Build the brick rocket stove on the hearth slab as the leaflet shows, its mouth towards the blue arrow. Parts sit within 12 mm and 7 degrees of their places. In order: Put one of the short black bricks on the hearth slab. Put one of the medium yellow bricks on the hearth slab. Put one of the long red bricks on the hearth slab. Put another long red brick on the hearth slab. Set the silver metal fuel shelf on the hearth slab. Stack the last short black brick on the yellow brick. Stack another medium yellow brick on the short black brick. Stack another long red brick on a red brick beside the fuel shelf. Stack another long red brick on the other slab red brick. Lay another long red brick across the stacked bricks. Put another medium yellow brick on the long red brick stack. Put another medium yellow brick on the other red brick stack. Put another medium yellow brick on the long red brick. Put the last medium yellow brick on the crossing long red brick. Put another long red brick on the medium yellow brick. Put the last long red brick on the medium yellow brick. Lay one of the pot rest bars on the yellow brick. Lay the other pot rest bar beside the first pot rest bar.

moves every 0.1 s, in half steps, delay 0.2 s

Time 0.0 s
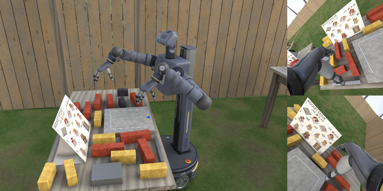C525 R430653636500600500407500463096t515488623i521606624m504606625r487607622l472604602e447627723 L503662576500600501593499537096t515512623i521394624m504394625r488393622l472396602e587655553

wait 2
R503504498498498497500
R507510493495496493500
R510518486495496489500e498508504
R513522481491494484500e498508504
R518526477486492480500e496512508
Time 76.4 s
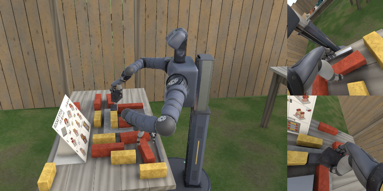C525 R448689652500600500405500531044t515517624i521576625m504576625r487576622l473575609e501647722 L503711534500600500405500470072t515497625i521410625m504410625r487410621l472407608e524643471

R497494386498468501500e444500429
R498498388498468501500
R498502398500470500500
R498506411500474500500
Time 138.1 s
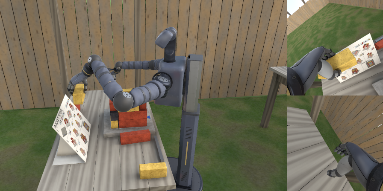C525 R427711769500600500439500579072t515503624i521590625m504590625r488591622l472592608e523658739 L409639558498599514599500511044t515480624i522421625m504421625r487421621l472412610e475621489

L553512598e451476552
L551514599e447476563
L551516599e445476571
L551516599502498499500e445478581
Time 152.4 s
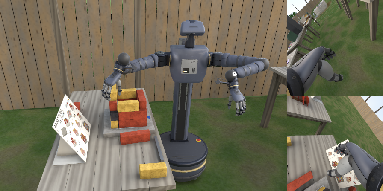C525 R457646557500600500435500424072t515503624i521590625m504590625r488591622l472592608e468634646 L641677570500600500473500596073t515497625i521409626m504410626r487409621l472408608e704623636

B501502474
R494502502 B500502461
L494496502 B500502451
R495500506 L494498502 B500501442
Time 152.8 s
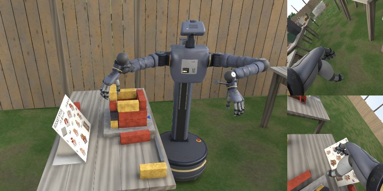C525 R452646561500600500432500427072t515503624i521590625m504590625r488591622l472592608e466634650 L636678568499600500477500597073t515497625i521409626m504410626r487409621l472408608e702624634

B500501435
R500500500500502500500 B500501429
B500502425
R500498503 B501502423
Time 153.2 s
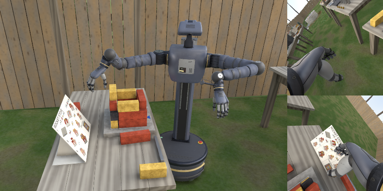C525 R426646589500600500420500440072t515503624i521590625m504590625r488591622l472592608e457634672 L609678562500600500495500600073t515497625i521409626m504410626r487409621l472408608e687624616

L498498501 B501502422
B501502423
B501502426
B501502432
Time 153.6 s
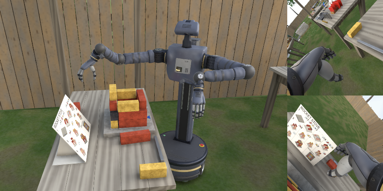C525 R402646631500600500408500461072t515503624i521590625m504590625r488591622l472592608e451634703 L573678562500600500518500598073t515497625i521409626m504410626r487409621l472408608e663623597

L503500500 B501502439
B501502447
B501502458
R502500496 L503500498 B500502469
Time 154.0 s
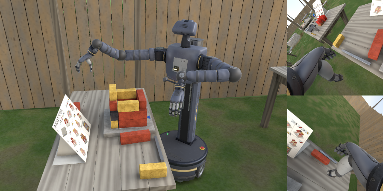C525 R389646669500600500402500479072t515503624i521590625m504590625r488591622l472592608e452634732 L544677569500600500537500593073t515497625i521409626m504410626r487409621l472408608e637623584

B500502481
R502498496 B502502493
R504498495500498500500 L504500499 B511502500
B526502500
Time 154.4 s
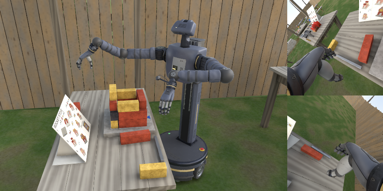C525 R386646686500600500401500488072t515503624i521590625m504590625r488591622l472592608e455634746 L532677573500600500544500590073t515497625i521409626m504410626r487409621l472408608e624624581

B541501491
B551500483
B555499483
R495502503 B553499485
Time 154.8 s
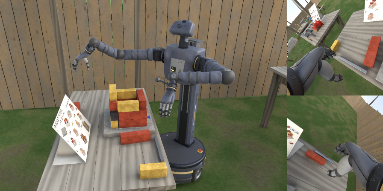C525 R381645670500600500401500484072t515503624i521590625m504590625r488591622l472592608e448634734 L530677562499600500542500591073t515497625i521409626m504410626r487409621l472408608e622624575

B546499487
B533499490
B516499490
hold
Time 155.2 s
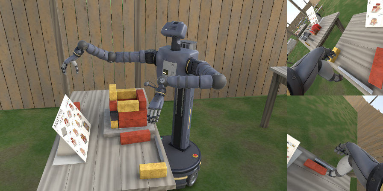C525 R365646657500600500401500485072t515503624i521590625m504590625r488591622l472592608e433634720 L513678547500600500543500590073t515497625i521409626m504410626r487409621l472408608e606624558

hold
hold
L501502494
hold
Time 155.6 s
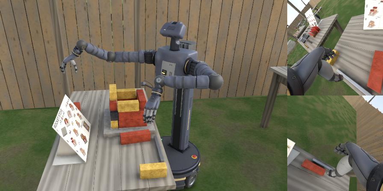C525 R363646661500600500401500487072t515503624i521590625m504590625r488591622l472592608e431634720 L509677548500600500545500589073t515497625i521409626m504410626r487409621l472408608e600624554

hold
hold
hold
hold
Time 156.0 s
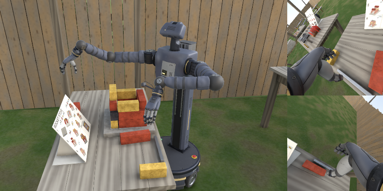C525 R363646659500600500401500487072t515503624i521590625m504590625r488591622l472592608e431634719 L509678546500600500544500590073t515497625i521409626m504410626r487409621l472408608e601624554

R499524498 L501512477500494500500 B500500500
R501552502 L503522453500486500500
R501580504 L504532433500480500500
R499594506 L505538420500476500500
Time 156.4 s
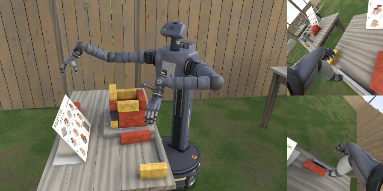C525 R363649659500600500401500487072t515503624i521590625m504590625r488591622l472592608e431635720 L510679543500600500541500591073t515497625i521409626m504410626r487409621l472408608e601624554

R499602506 L506544412500474500500
R501606504 L506546409500474500500
R502606506500502500500 L506548409497474500500e474518499
R502606506 L508550411497472500500e466514500
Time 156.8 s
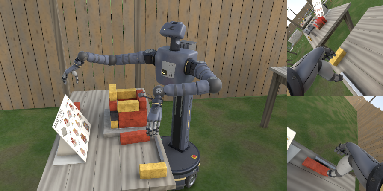C525 R363669660500600500401500487072t515503624i521590625m504590625r488591622l472592608e433644726 L511687526500600501525499597073t515497625i521409626m504410626r487409621l472408608e599628554

R502606506e509530516 L507554414500472500500e460522502
R499606506 L507556417500474500500
R499596506 L504556426498476501500
R502588503 L504556440497478500500
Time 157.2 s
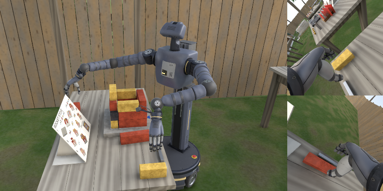C525 R363692661500600500401500487072t515503624i521590625m504590625r488591622l472592608e435651730 L512699507500600501505499600073t515497625i521409626m504410626r487409621l472408608e592632554

R502566503 L502548462497482500500
R500546503 L500538480498488501500
R501522502 L500520493500494500500
L502506499500498500500
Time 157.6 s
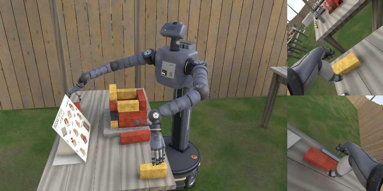C525 R363709662500600500401500487072t515503624i521590625m504590625r488591622l472592608e437657730 L513710496500600500490500600073t515497625i521409626m504410626r487409621l472408608e582640555

R500498500
hold
L498504501t500497500i500504500m500504500r500505500l500506501
L497520495t500496500m500505500l500508501
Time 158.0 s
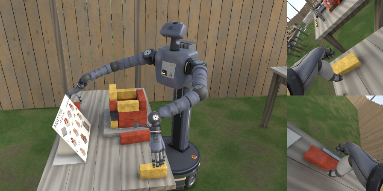C525 R363711662500600500401500487072t515503624i521590625m504590625r488591622l472592608e437658730 L513711496500600500488500599073t515497625i521409626m504410626r487409621l472408608e581641556

L495538493i500505500m500505500r500505500l500507501
L497554495498498501500t500496500i500505500m500505500r500505500l500505500
L499562498t500496500i500505500m500505500r500505500l500505500e480528510
L500552500t500496500i500505500m500505500r500505500
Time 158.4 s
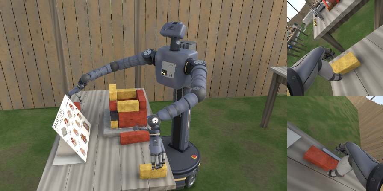C525 R363711662500600500401500487072t515503624i521590625m504590625r488591622l472592608e437658730 L513717495500600500488500599064t515494625i521414625m504415626r487415621l472416609e579644556

L500532500t500496500i500505500m500506500r500505500l500505500
L501516502t500496500i500505500m500506500r500505500l500505500
Lt500496500i500505500m500506500r500505500l500505500
Lt500496500i500505500m500500499r501500500l500499500
